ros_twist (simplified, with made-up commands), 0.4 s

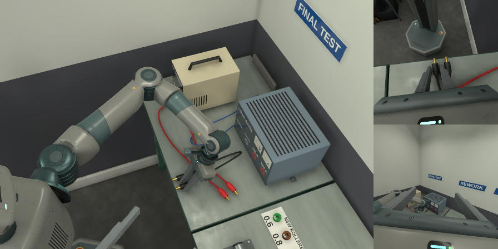R 466 7 582, 40 91 -7, 91 -41 -6, 128. L 432 388 21, -39 -24 -89, -52 85 0, 28. Base. Camera 559 -203 1250, -11 57 -81, 98 18 -1

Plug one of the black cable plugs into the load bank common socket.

right_twist: {linear: {x: 0.000, y: 0.000, z: 0.000}, angular: {x: 0.00, y: 0.00, z: 0.00}}
right_gripper: {position: 0.128}
left_twist: {linear: {x: 0.000, y: -0.001, z: -0.005}, angular: {x: 0.02, y: -0.01, z: 0.00}}
left_gripper: {position: 0.000}
cmd_vel: {linear: {x: 0.000, y: 0.000}, angular: {z: 0.000}}
